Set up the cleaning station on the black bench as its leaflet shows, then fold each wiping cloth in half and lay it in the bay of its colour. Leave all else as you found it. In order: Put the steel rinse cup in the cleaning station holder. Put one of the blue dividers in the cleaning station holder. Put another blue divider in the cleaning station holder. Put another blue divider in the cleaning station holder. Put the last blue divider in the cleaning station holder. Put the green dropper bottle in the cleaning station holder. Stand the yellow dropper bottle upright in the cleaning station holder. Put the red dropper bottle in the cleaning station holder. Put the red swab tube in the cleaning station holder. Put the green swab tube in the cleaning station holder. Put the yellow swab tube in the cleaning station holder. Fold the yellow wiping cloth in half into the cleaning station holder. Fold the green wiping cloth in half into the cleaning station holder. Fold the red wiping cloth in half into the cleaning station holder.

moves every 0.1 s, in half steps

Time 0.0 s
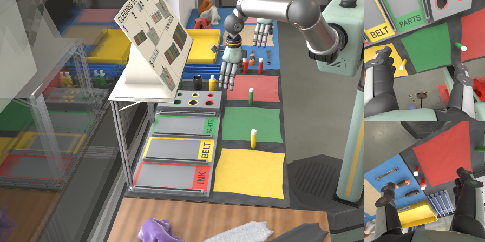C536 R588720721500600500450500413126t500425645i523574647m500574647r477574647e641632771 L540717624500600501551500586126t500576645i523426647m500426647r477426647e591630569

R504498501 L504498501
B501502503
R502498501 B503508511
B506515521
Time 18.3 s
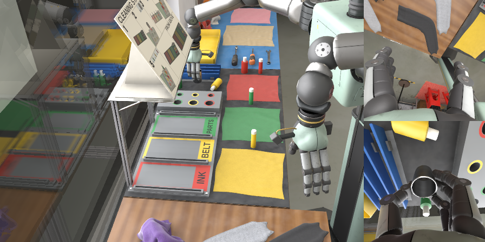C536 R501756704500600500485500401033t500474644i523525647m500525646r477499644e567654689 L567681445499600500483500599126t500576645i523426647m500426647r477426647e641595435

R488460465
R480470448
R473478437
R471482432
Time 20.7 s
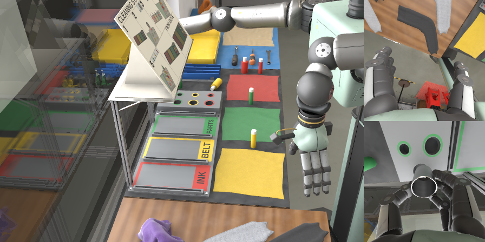C536 R463751669500600500485500401033t500474644i523525647m500525646r477499644e533662644 L567681445499600500483500599126t500576645i523426647m500426647r477426647e641596436

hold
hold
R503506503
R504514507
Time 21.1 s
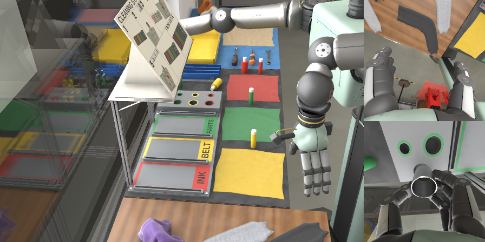C536 R463752670500600500485500401033t500474644i523525647m500525646r477499644e533663643 L566681444499600500483500599126t500576645i523426647m500426647r477426647e641596436

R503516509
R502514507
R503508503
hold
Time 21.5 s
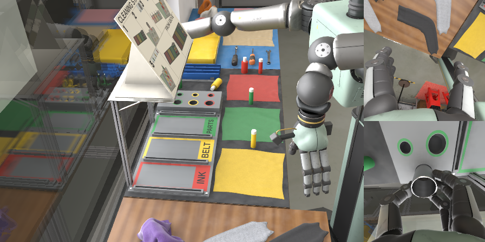C536 R462755671500600500485500401033t500474644i523525647m500525646r477499644e533666642 L566681445499600500483500599126t500576645i523426647m500426647r477426647e641596436

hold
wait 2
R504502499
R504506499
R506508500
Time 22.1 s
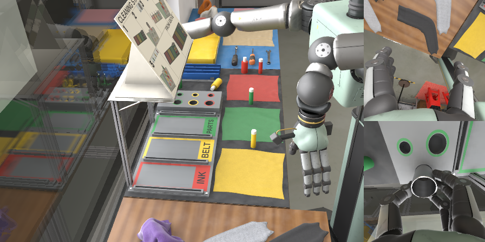C536 R462756671500600500485500401033t500474644i523525647m500525646r477499644e533666642 L566681445499600500483500599126t500576645i523426647m500426647r477426647e641596436

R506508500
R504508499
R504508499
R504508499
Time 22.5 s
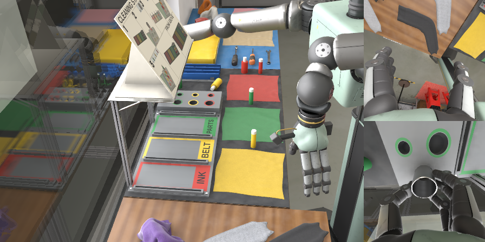C536 R462758671500600500485500401033t500474644i523525647m500525647r477499644e533668642 L566681445499600500483500599126t500576645i523426647m500426647r477426647e641596436

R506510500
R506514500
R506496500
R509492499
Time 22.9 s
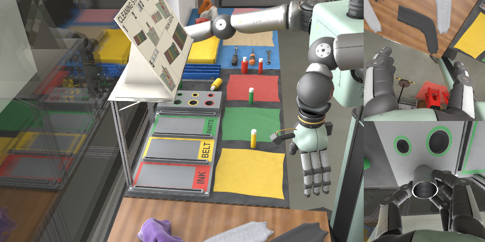C536 R462759671500600500485500401033t500474644i523525647m500525647r477499644e533668641 L566681444499600500483500599126t500576645i523426647m500426647r477426647e641596435

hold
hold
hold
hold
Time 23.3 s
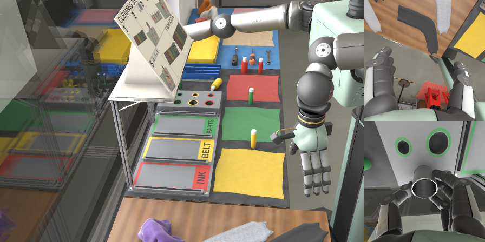C536 R462758671500600500485500401033t500474644i523525647m500525647r477499644e533668642 L566681445499600500483500599126t500576645i523426647m500426647r477426647e641596436

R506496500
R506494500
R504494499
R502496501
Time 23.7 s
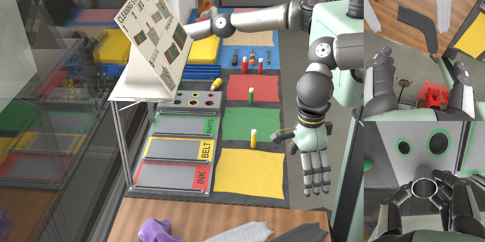C536 R462758672500600500485500401033t500474644i523525647m500525647r477499644e533668642 L567681445499600500483500599126t500576645i523426647m500426647r477426647e641596436

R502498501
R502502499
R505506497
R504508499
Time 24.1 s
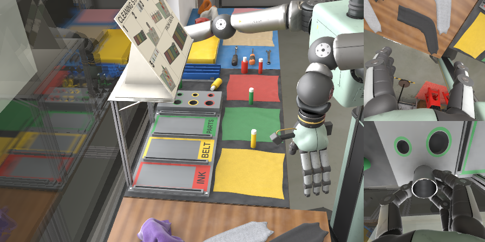C536 R462759671500600500485500401033t500474644i523525647m500525647r477499644e533669641 L566681445499600500483500599126t500576645i523426647m500426647r477426647e641596436

R506506500
R506506500
R508506500
R508506500
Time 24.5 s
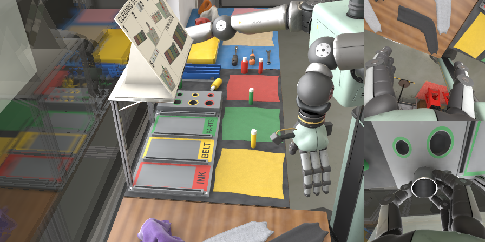C536 R462761672500600500485500401033t500474644i523525647m500525647r477499644e533670641 L566681445499600500483500599126t500576645i523426647m500426647r477426647e641596436

R508506500
R509506499
R509504499
hold
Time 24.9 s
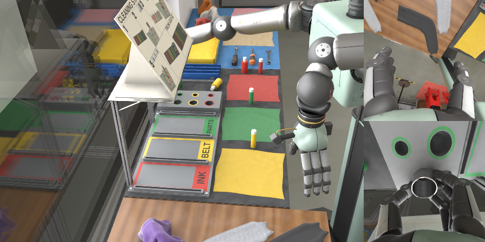C536 R462762672499600500485500401033t500474644i523525647m500525647r477499644e533670641 L566681444499600500483500599126t500576645i523426647m500426647r477426647e641596436

R504496499500500500500
R506496500
hold
hold
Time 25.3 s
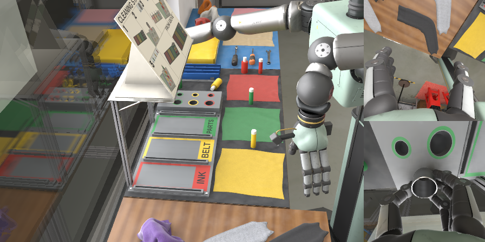C536 R462762672499600500485500401033t500474644i523525647m500525647r477499644e533670642 L566681445499600500483500599126t500576645i523426647m500426647r477426647e641596436

hold
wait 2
R504498499
R504500499
R504502499
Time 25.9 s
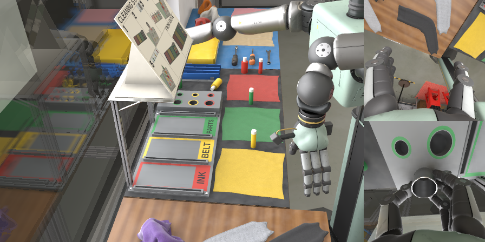C536 R462762672500600500485500401033t500474644i523525647m500525647r477499644e533671641 L567681444499600500483500599126t500576645i523426647m500426647r477426647e641596436

R504506499
R504508499
R504498499
hold
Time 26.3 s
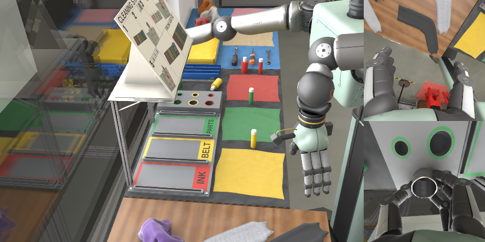C536 R462762671500600500485500401033t500474644i523525647m500525647r477499644e533671641 L567681444499600500483500599126t500576645i523426647m500426647r477426647e641596435

hold
hold
hold
hold
Rt500509498m500493499
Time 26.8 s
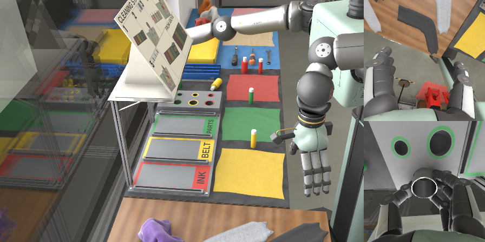C536 R462762671500600500485500401033t500474644i523525647m500525647r477499644e533671641 L567681444499600500483500599126t500576645i523426647m500426647r477426647e641596436

Rt500504499i500496499m500497499
Rt500499500i500501500m500501500
Rr500501500
Ri500501500m500501500r500502500
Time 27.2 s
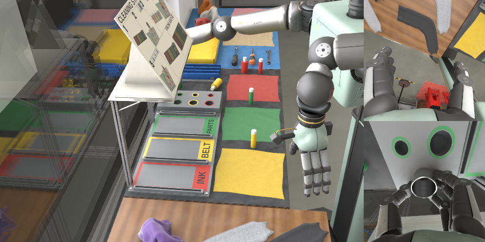C536 R462762672500600500485500401036t500472644i523526647m500526647r477499644e533671641 L567681445499600500483500599126t500576645i523426647m500426647r477426647e641596436

Rt500499500i500501500m500501500
Rt500498500i500503500m500503500r500503500
Rt500494500i500507500m500506500r500509501
Rt500488500i500511500m500508500r500517502
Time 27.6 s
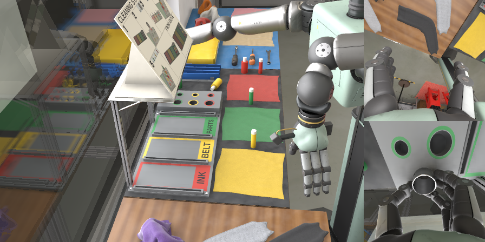C536 R462762672500600500485500401044t500469645i523530647m500530647r477505644e533671641 L567681444499600500483500599126t500576645i523426647m500426647r477426647e641596436

Rt500484500i500515500m500510500r500522503
Rt500489500i500514499m500508500r500523502
Rt500495500i500511499r500519501
Rt500500501i500502500m500503500r500515500
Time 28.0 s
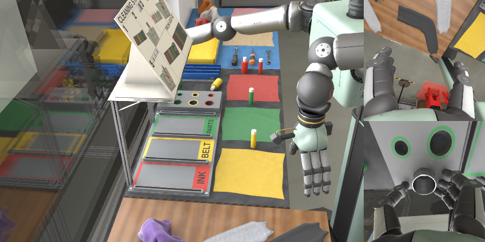C536 R462762672500600500485500401063t500458645i523545646m500539647r477530647e533671641 L567681445499600500483500599126t500576645i523426647m500426647r477426647e641596436

Rt500502500i500495500m500502500r500511500
Rt500501500i500499500m500499500r500505500
Rt500503500i500497500m500498500
Rt500503500i500495500
Rt500505500i500497501m500498500r500497500
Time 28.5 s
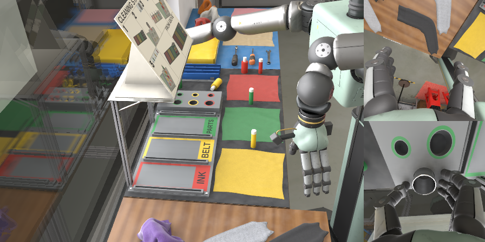C536 R462762672500600500485500401061t500459645i523541646m500538647r477537647e533671641 L567681444499600500483500599126t500576645i523426647m500426647r477426647e641596436

R504480499t500511499i500495500m500495500r500494500
R506456500t500513498i500494500m500493499r500493499
R508442500t500498500i500499500m500501500r500502500
R511444499499500498500m500503500
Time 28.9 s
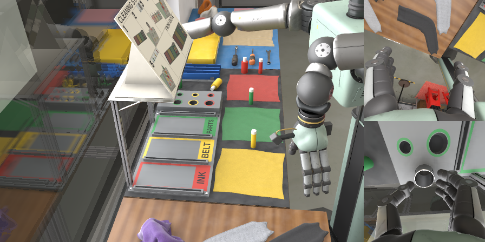C536 R462755672499600500485500401047t500469644i523535647m500533646r477532646e533665643 L566681445499600500483500599126t500576645i523426647m500426647r477426647e641596436

R509464499
R507488498
hold
hold
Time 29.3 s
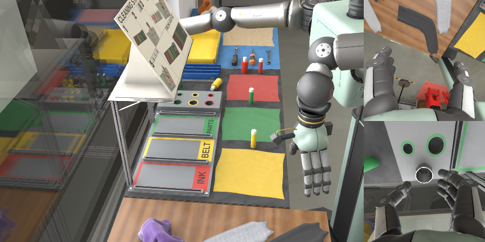C536 R463751672501600500485500401057t500462645i523537647m500537646r477536647e533662643 L566681444499600500483500599126t500576645i523426647m500426647r477426647e641596436

R520494508499500502500t500504500i500496500m500497500r500496500e514476544
R536486513501500504500t500507500i500493500m500493500r500493500e533452596
R549474519501500509500t500510500i500490500m500490500r500490500
R557468524501500509500t500512500i500489500m500489500r500489500
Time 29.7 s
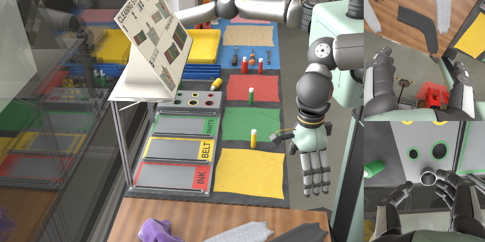C536 R469749674497600501485500401046t500467645i523531647m500531647r477530647e541654663 L566681444499600500483500599126t500576645i523426647m500426647r477426647e641596436

R563468528501500509500t500512500i500488500m500488500r500488500
R565472528501500511500t500502500i500499500m500499500r500499500
R560480535501500511500t500505498i500497499m500497499r500497499
R555488544501498509500t500502500i500497500m500498500r500498500
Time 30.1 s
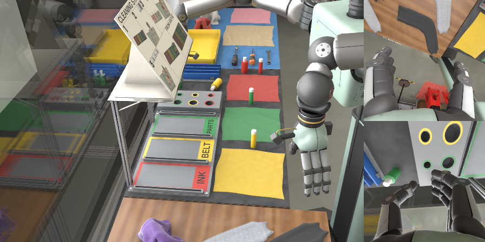C536 R482743681489599502484500401030t500476645i523523647m500523646r477523647e560650684 L567681445499600500483500599126t500576645i523426647m500426647r477426647e641595436

R552496554500498506500t500504500i500495500m500496500r500495500
R551502560500500506500t500503501m500496500
R548504561500500506500t500503500m500499500r500498500
R547504558500500506500t500499500
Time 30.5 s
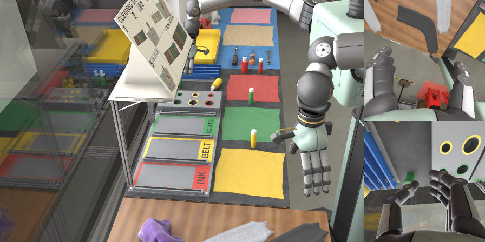C536 R493743693484599502485500401022t500479645i523519647m500519646r477518647e574651694 L567681445499600500483500599126t500576645i523426647m500426647r477426647e641595436

R548504561502500507500t500501500m500500501
R546504560502500507500t500506498i500497499m500497499r500497499
R546504560502500507500t500501500i500499500m500498500r500499500
R545508558i500501500m500499500r500501500
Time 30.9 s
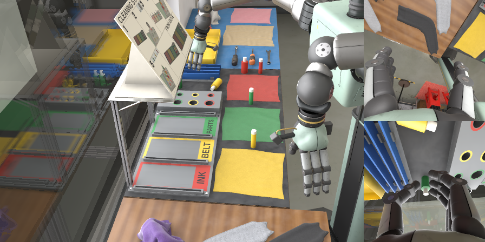C536 R503745706479598503485500401018t500482644i523517646m500518646r477517646e588654700 L567681445499600500483500599126t500576645i523426647m500426647r477426647e641595436

R544516555501500504500i500501500r500501500
R537526551501500504500
R532538545
R527548540501500502500
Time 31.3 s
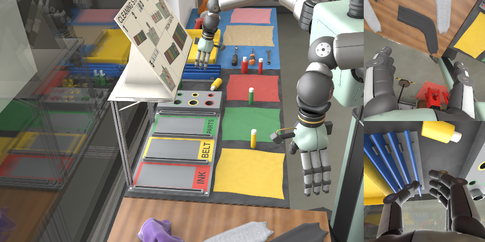C536 R511751718477597503485500401020t500481645i523518646m500518647r477518646e595656702 L567681445499600500483500599126t500576645i523426647m500426647r477426647e641595436

R520546529
R515536519
R507518511
R505504504
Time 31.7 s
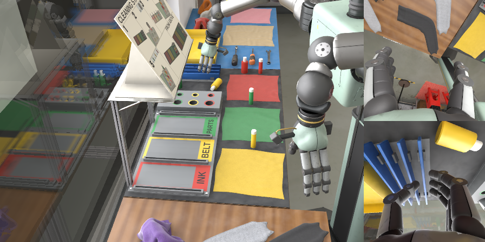C536 R514759723476597504485500401020t500480645i523518646m500518647r477518646e595656702 L566681445499600500483500599126t500576645i523426647m500426647r477426647e640595436

hold
hold
hold
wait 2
R499496498
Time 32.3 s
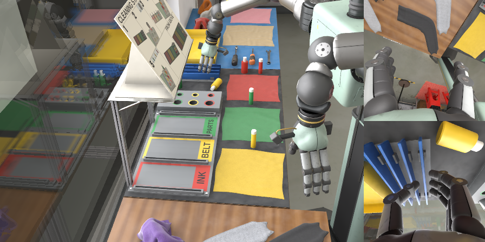C536 R514759723476597504485500401020t500480645i523518646m500518647r477518646e595656702 L566681445499600500483500599126t500576645i523426647m500426647r477426647e641595436

hold
hold
hold
R502500499t500502500i500499500m500498500r500499500
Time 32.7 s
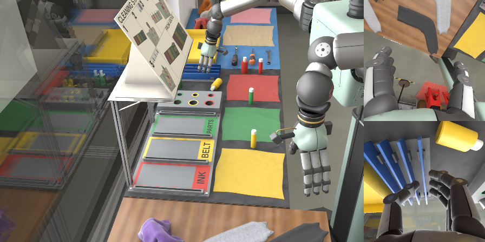C536 R513759723476597504485500401020t500481645i523518646m500518647r477518646e595656702 L566681445499600500483500599126t500576645i523426647m500426647r477426647e641595436

R502504499t500501500i500501500m500499500r500501500
R502506499t500504499i500498500m500498500r500498500
R502508499t500501500i500499500r500499500
R502508499i500500501r500500501
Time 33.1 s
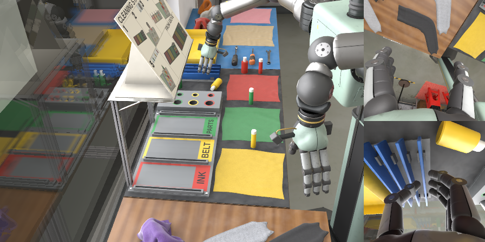C536 R514761723476597504485500401016t500483644i523517646m500516647r477517646e594656701 L566681445499600500483500599126t500576645i523426647m500426647r477426647e641595436

R502508499t500505498i500498499m500497499r500498499
R502508499t500501500i500498500m500499500r500498500
R502510499t500502500m500498500
R503510497t500498502i500501501m500500501r500501501
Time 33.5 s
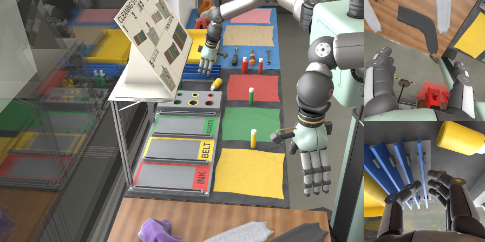C536 R514763723476597504485500401012t500484644i523516646m500515646r477516646e593657701 L566681445499600500483500599126t500576645i523426647m500426647r477426647e641595436

R503508497t500499501i500501500r500501500
R501508498i500499500r500499500
R501508498
R502508499
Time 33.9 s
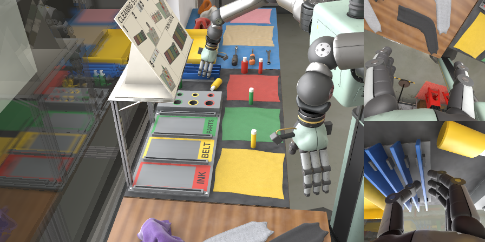C536 R513766723476597504485500401014t500483645i523515646m500515647r477515646e592657701 L566681445499600500483500599126t500576645i523426647m500426647r477426647e641595436

R502506499
R502504499
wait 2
Rm500499499
Rt500504500i500497500m500495499r500497500
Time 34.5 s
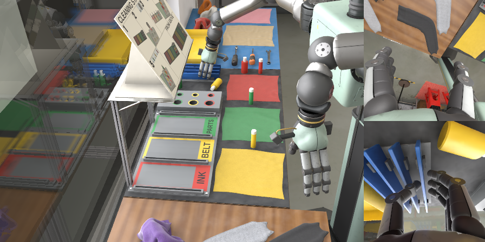C536 R514767723476597504485500401014t500483645i523515646m500515647r477515646e592657701 L566681445499600500483500599126t500576645i523426647m500426647r477426647e641595436

Rt500505500i500495500m500494500r500495500
Rt500505500
Rt500505500i500495500m500495500r500495500
Rt500505500i500495500m500494500r500495500
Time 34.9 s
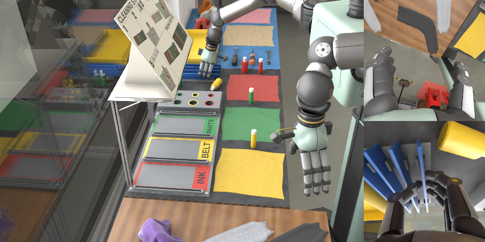C536 R514767723476597504485500401004t500488645i523510647m500509647r477510647e592657701 L566681445499600500483500599126t500576645i523426647m500426647r477426647e641595436

Rt500499500i500495500m500499500r500498500
Rt500502499i500499500m500498499
Rt500511495i500496498m500494497r500495498
Rt500520490i500493496m500490495r500491496
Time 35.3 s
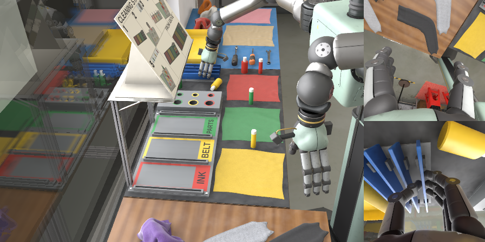C536 R514767723476597504485500401002t500488645i523508647m500508647r477509647e592657701 L566681445499600500483500599126t500576645i523426647m500426647r477426647e641595436

Rt500524487i500489495m500487494r500488495
Rr500488494
hold
hold
R502490499
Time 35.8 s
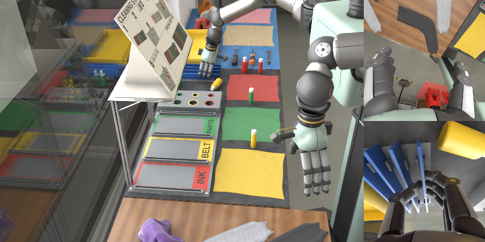C536 R514767723476597504485500401000t500490645i523507646m500508647r477508646e592657701 L566681445499600500483500599126t500576645i523426647m500426647r477426647e641595436

R502482499
R502472499498500499500
R502468499
R502466499500500500500
